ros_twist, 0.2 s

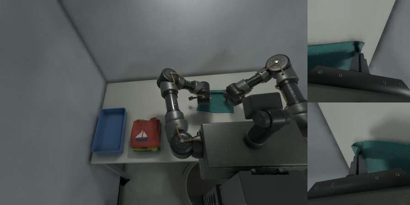R 563 -95 27, 74 1 -67, -67 6 -74, 3. L 578 66 27, 73 -16 -67, 67 -6 74, 3. Base. Camera -182 278 1074, 55 13 -83, 1 -99 -14

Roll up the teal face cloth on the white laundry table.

right_twist: {linear: {x: -0.017, y: 0.005, z: 0.005}, angular: {x: 0.02, y: -0.02, z: 0.00}}
right_gripper: {position: 0.005}
left_twist: {linear: {x: -0.010, y: 0.001, z: 0.002}, angular: {x: 0.00, y: 0.00, z: 0.00}}
left_gripper: {position: 0.005}
cmd_vel: {linear: {x: 0.000, y: 0.000}, angular: {z: 0.00}}
